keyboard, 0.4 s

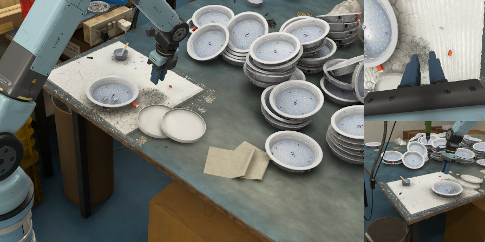R -12 997 1420, -16 98 14, 65 0 76, 20. Camera 1060, 4 64 77, 100 -7 0

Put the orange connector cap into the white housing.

> d36 f13 w37 i3 j4
